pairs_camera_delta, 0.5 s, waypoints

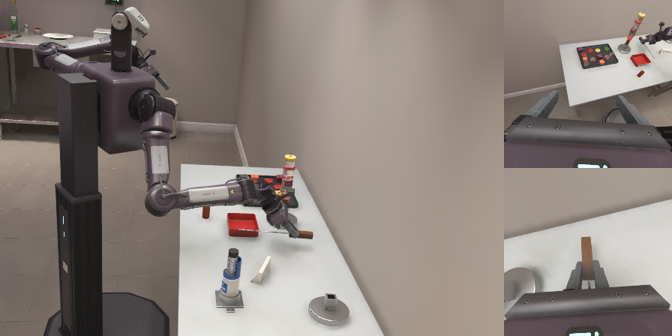R 154 231 1894, 60 72 33, -1 43 -90, 19. L -401 -347 2349, 66 74 13, -21 34 -92, 110. Base. Camera 950, 10 -93 -37

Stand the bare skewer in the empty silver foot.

R: position x=+6 y=-48 z=-72 rotation rx=+16.8 ry=+26.9 rz=+7.6 grip=-19 | L: position x=+0 y=+0 z=+0
